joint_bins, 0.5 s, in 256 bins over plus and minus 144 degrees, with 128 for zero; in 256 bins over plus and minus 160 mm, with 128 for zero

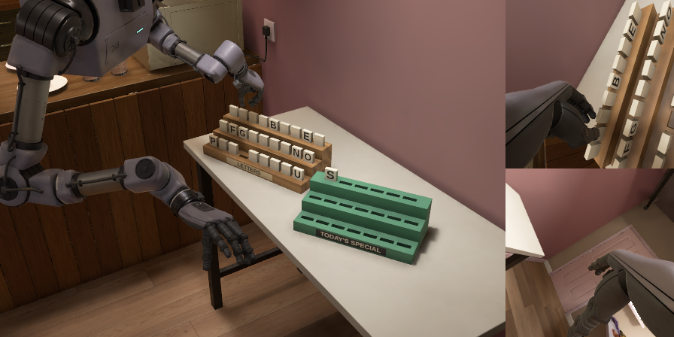R joints -22 16 126 145 50 -150, 422 -326 213, 38 -48 -79, 86 -13 49, 96, tips 15 -12 123, 26 105 124, 5 106 125, -16 106 122, -40 102 103. L joints -43 42 128 -5 -84 63, 211 481 186, -34 20 -92, -75 -64 14, 16, tips 15 -31 124, 22 -62 125, 5 -62 125, -11 -41 66, -27 -38 59. Torso joints 645. Base. Camera 756 -1142 965, -27 81 -52, 96 29 -4

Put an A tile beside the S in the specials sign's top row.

128 128 128 128 128 128 255 128 128 128 128 128 128 128 128 128 128 128 128 128 128 128 130 122 118 119 121 140 41 128 128 128 128 128 128 128 128 128 128 128 128 128 128 128 128 128 128 128
